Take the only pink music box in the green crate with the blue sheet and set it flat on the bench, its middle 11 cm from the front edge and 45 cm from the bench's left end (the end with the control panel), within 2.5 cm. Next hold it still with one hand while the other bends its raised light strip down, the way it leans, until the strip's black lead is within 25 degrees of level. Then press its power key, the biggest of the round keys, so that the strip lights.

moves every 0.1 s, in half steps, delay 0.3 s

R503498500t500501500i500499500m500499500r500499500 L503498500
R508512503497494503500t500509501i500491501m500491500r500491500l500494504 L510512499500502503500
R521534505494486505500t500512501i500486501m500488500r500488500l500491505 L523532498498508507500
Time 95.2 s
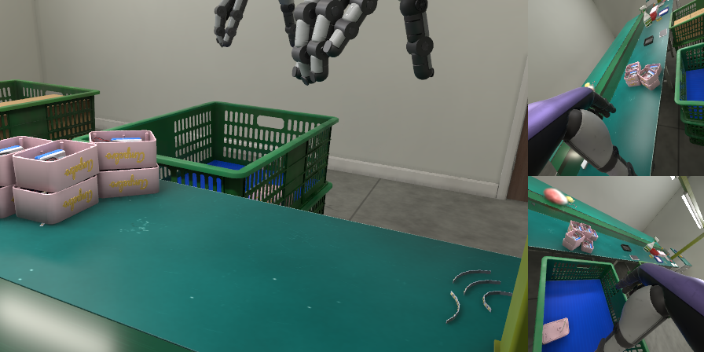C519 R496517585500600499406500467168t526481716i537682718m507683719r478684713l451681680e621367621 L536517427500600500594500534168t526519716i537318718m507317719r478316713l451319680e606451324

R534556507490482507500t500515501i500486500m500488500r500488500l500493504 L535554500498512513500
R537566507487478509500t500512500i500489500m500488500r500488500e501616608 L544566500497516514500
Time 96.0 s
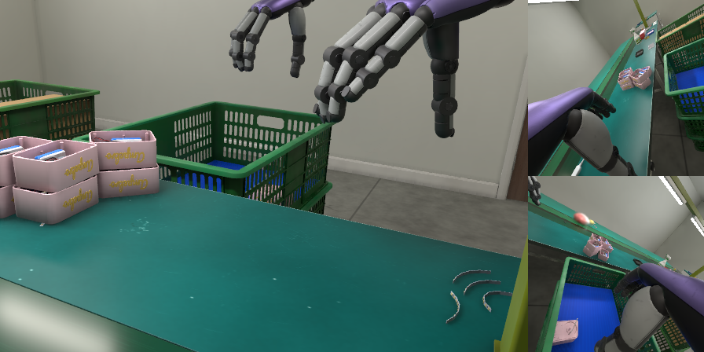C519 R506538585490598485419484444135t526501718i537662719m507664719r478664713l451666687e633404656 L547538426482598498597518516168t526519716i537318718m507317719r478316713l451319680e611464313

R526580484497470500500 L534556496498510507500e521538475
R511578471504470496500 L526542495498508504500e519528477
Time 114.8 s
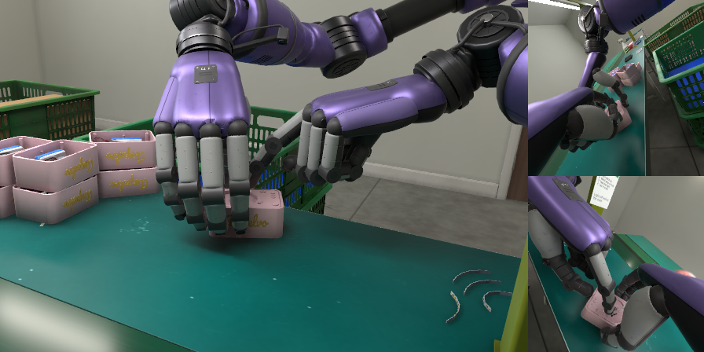C519 R487573422511599500504500400077t527529718i537632719m507632719r478626713l451630691e546517549 L520571423473596499596527503000t557364665i550308712m509430612r483434603l461434595e633531320

L486502499
L489504500
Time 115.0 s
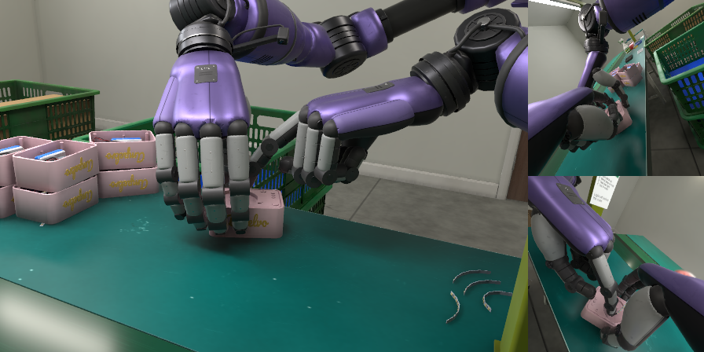C519 R487573422511599500504500400077t527529718i537632719m507632719r478626713l451630691e546517549 L517571422473596499596527503000t557364665i550308712m509430612r483434603l461434595e633531320

L493506498
L496506498
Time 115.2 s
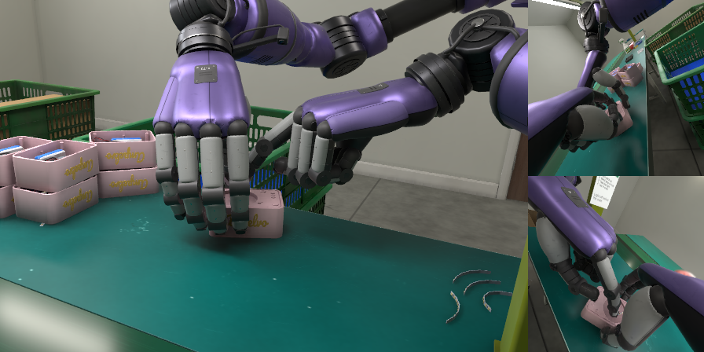C519 R487573422511599500504500400077t527529718i537632719m507632719r478626713l451630691e546517549 L516572422473596499596527503000t557364665i550308712m509430612r483434603l461434595e632531321

L497504500
hold
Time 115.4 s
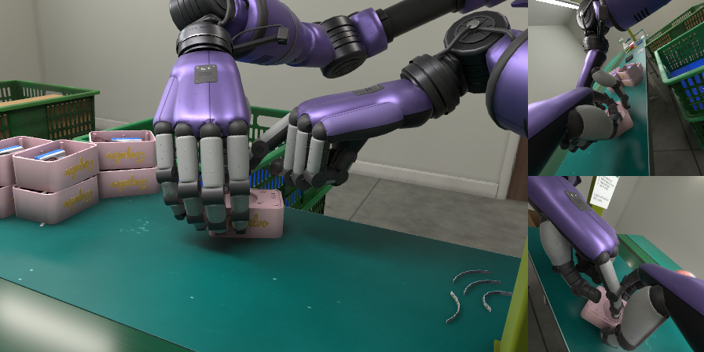C519 R487573422511599500504500400077t527529718i537632719m507632719r478626713l451630691e546517549 L515573422473596499596527503000t557364665i550308712m509430612r483434603l461434595e632531321

L501494501
L506480500e492490497
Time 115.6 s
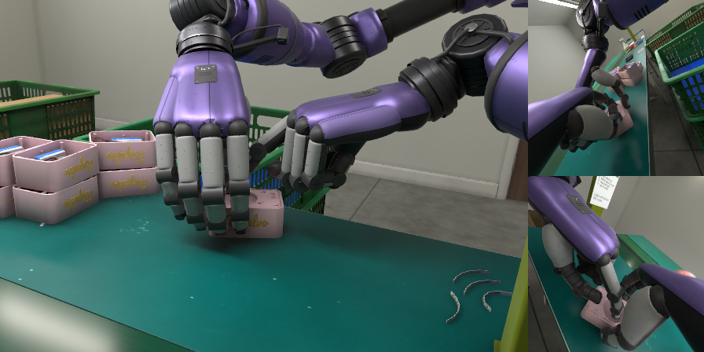C519 R487573422511599500504500400077t526529718i537632719m507632719r478626713l451630691e546517549 L514573422473596499596527503000t557364665i550308712m509430612r483434603l461434595e633531321

L517470501e492486494
L535468503500500497500e498490491
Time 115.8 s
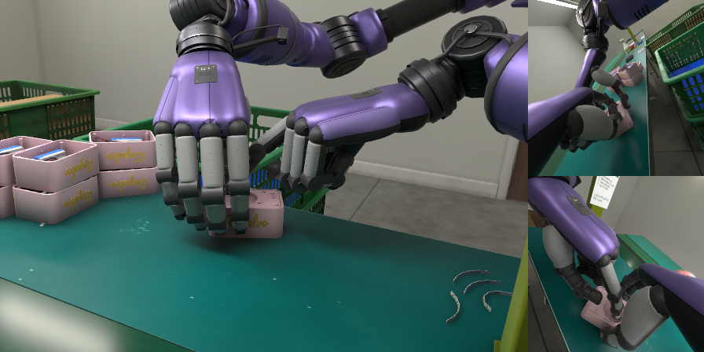C519 R487573422511599500504500400077t527529718i537632719m507632719r478626713l451630691e546517549 L514573422472596499596528503000t557364665i550308712m509430612r483434603l461434595e633531321

L550470495500500489500e498486489
L549468479499500479500
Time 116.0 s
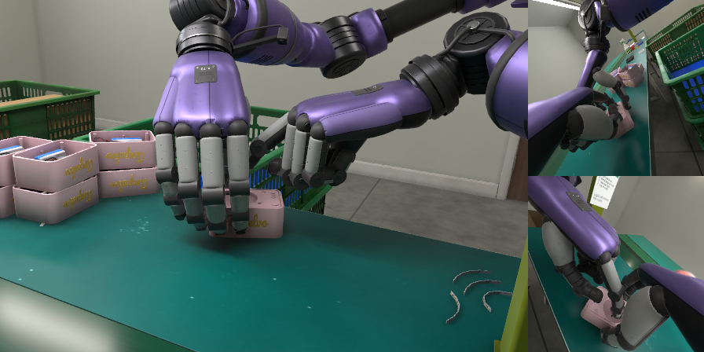C519 R487573422511599500504500400077t527529718i537632719m507632719r478626713l451630691e546517549 L517569422472596499596528503000t557364665i550308712m509430612r483434603l461434595e632530320

L541466468501500472500
L535468465500500470500
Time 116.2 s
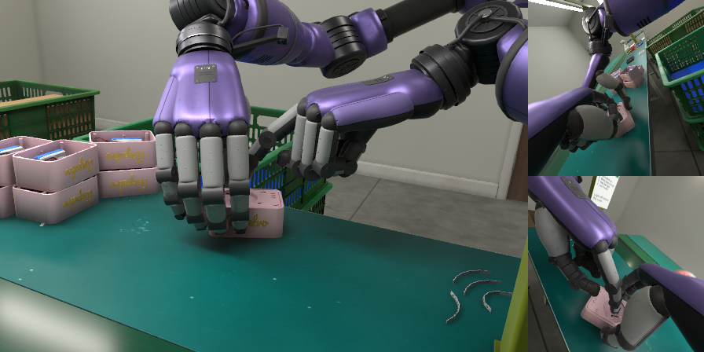C519 R487572422511599500504500400077t527529718i537632719m507632719r478626713l451630691e546517549 L521567421474597500597526503000t557364665i550308712m509430612r483434602l461434595e633529318

L531476469498500472500
L526486476498500477500
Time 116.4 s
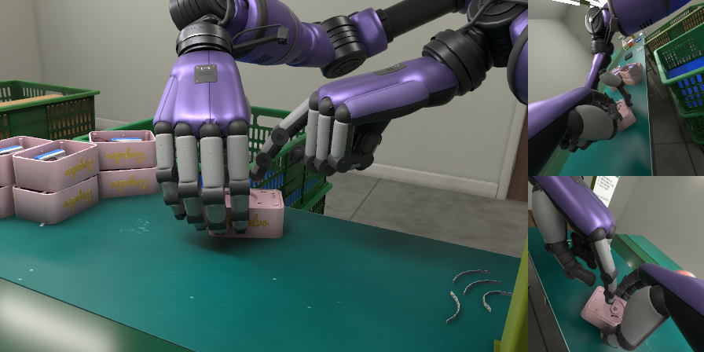C519 R487573422511599500504500400077t527529718i537632719m507632719r478626713l451630691e546517549 L526564418483598500598517504000t557364665i550308712m509430612r483434602l461434595e632526316

L519496482498500483500
L512510492
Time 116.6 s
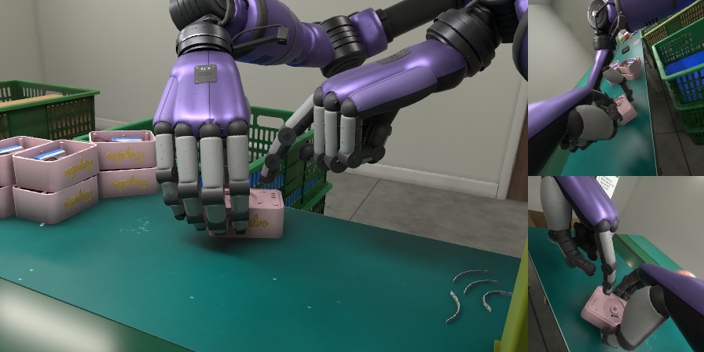C519 R487573422511599500504500400077t527529718i537632719m507632719r478626713l451630691e546517549 L530561414492600501600508504000t557364665i550308712m509430612r483434602l461434595e631523314

L504512499499500496500
hold
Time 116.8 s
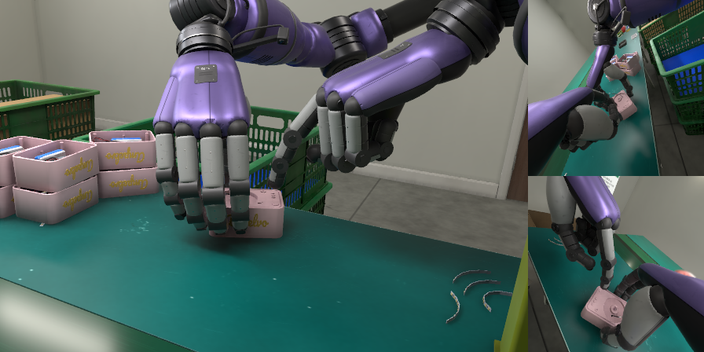C519 R487573422511599500504500400077t527529718i537632719m507632719r478626713l451630691e546517549 L533561412499600500600501503000t557364665i550308712m509430612r483434602l461434595e631522313

L501500501
Le497494500
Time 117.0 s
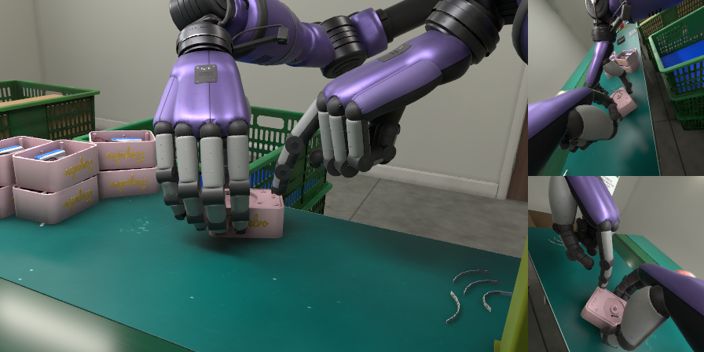C519 R487573422511599500504500400077t527529718i537632719m507632719r478626713l451630691e546517549 L533563412500600500600500503000t557364665i550308712m509430612r483434602l461434595e631522313

hold
hold
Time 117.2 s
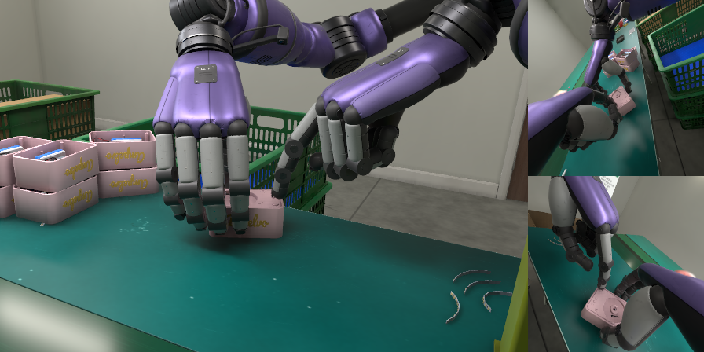C519 R487573422511599500504500400077t527529718i537632719m507632719r478626713l451630691e546517549 L533563412500600500600500503000t557364665i550308712m509430612r483434602l461434595e631522313

Rt500508499i500495499m500497499 L501502501
Rt500501500i500499500m500499500 L500508503
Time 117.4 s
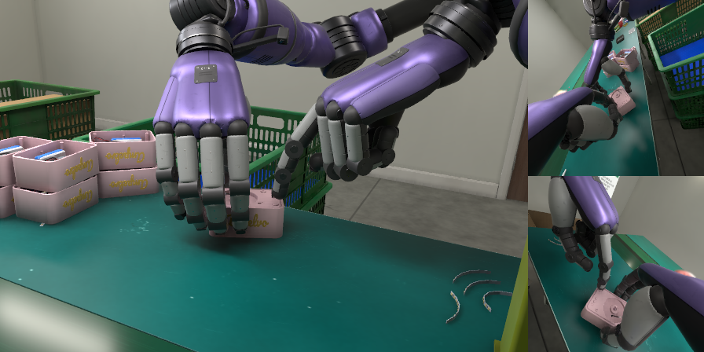C519 R487572422511599500504500400077t527529718i537632719m507632719r478626713l451630691e546517549 L533563412500600500600500503000t557364665i550308712m509430612r483434602l461434595e631521313

Rt500499500i500501500m500501500r500502500l500502500 L500518503
Rt500497500i500503500m500503500r500503500l500503500 L501520501
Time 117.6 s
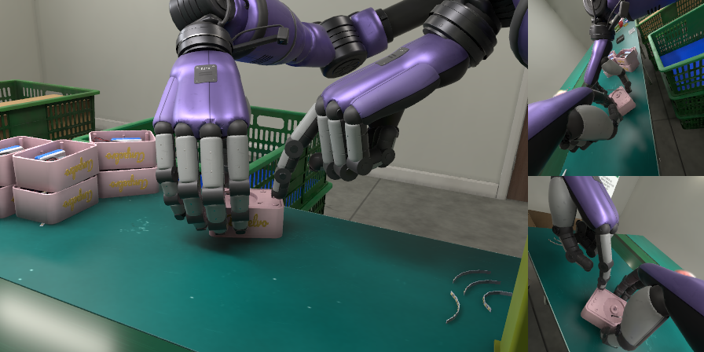C519 R487573422511599500504500400077t527529718i537632719m507632719r478626713l451630691e546517549 L533563412500600500600500503000t557364665i550308712m509430612r483434602l461434595e631521313

Rt500497500i500504500m500504500r500505500l500505500 L503514500
Rt500494500i500507500m500508500r500510500l500510500 L504506499
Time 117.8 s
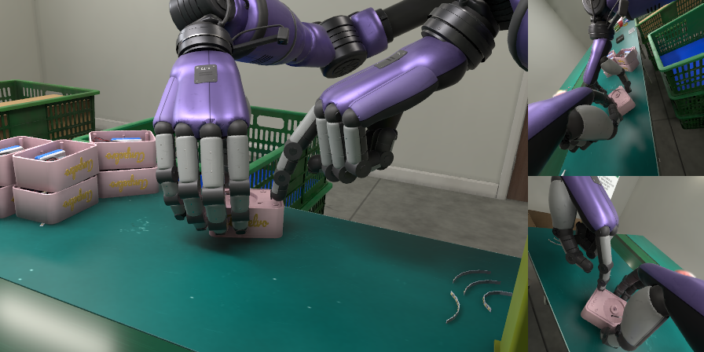C519 R487573422511599500504500400080t526527718i537633719m507633720r478627713l451631691e546517549 L532566412500600500600500503000t557364665i550307712m509430612r483434602l461434595e631522314

Rt500487500i500514500m500515500r500520500l501518500 L503486500
R501494501t500481500i500521500m500521500r500527500l500525498 L503462500
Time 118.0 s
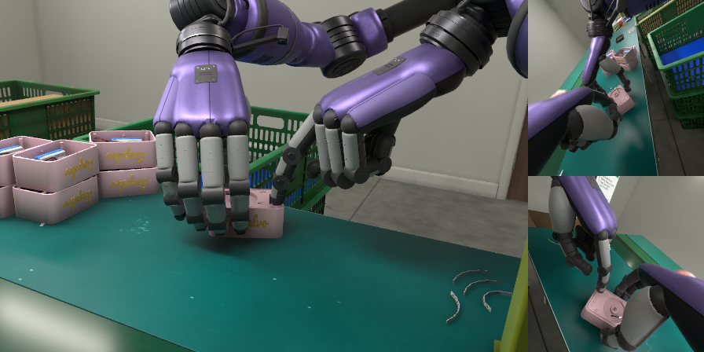C519 R487572422511599500504500400083t526526718i537635719m507635720r478629713l451633691e546517549 L532566412499600500600501503000t557364665i550307712m509430612r483434602l461434595e632523313

R503476500t500483500i500518500m500518500r500523500l500520497 L504434502
R503454500i500511500 L513418502e470462503
